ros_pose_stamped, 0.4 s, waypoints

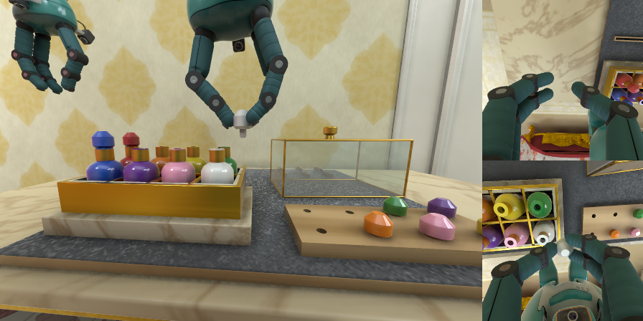R 371 26 946, 0 -10 -99, 1 -99 10, 10, tips 0 -14 144, 12 12 146, -12 14 146. L 465 373 1020, 1 -1 -100, 0 -100 1, 22, tips 0 20 145, 12 -19 146, -12 -19 147. Base. Head 5 8. Camera 182 8 919, 99 9 -14, 9 -100 0
right_pose: {position: {x: 0.3715, y: 0.0261, z: 0.9465}, orientation: {x: 0.999, y: 0.005, z: -0.002, w: 0.050}}
right_gripper: {position: 0.0101}
right_thumb: {thumb_x: 0.0000, thumb_y: -0.0142, thumb_z: 0.1441}
right_index: {index_x: 0.0115, index_y: 0.0117, index_z: 0.1460}
right_middle: {middle_x: -0.0115, middle_y: 0.0143, middle_z: 0.1458}
left_pose: {position: {x: 0.4650, y: 0.3732, z: 1.0204}, orientation: {x: 1.000, y: -0.002, z: 0.003, w: 0.003}}
left_gripper: {position: 0.0220}
left_thumb: {thumb_x: 0.0000, thumb_y: 0.0200, thumb_z: 0.1454}
left_index: {index_x: 0.0115, index_y: -0.0190, index_z: 0.1464}
left_middle: {middle_x: -0.0115, middle_y: -0.0192, middle_z: 0.1468}
base: {forward: 0.0000, left: 0.0000, turn_left: 0.000}
head: {pan: 0.087, tilt: 0.140}

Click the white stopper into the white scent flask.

right_pose: {position: {x: 0.3684, y: 0.0561, z: 0.9604}, orientation: {x: 0.999, y: 0.006, z: -0.001, w: 0.048}}
right_gripper: {position: 0.0000}
right_thumb: {thumb_x: 0.0000, thumb_y: 0.0140, thumb_z: 0.1281}
right_index: {index_x: 0.0115, index_y: -0.0115, index_z: 0.1350}
right_middle: {middle_x: -0.0115, middle_y: -0.0088, middle_z: 0.1348}
left_pose: {position: {x: 0.4648, y: 0.3730, z: 1.0207}, orientation: {x: 1.000, y: -0.002, z: 0.003, w: 0.003}}
left_gripper: {position: 0.0222}
left_thumb: {thumb_x: 0.0000, thumb_y: 0.0192, thumb_z: 0.1453}
left_index: {index_x: 0.0115, index_y: -0.0195, index_z: 0.1463}
left_middle: {middle_x: -0.0115, middle_y: -0.0193, middle_z: 0.1468}
base: {forward: 0.0000, left: -0.0001, turn_left: 0.000}
head: {pan: 0.086, tilt: 0.139}
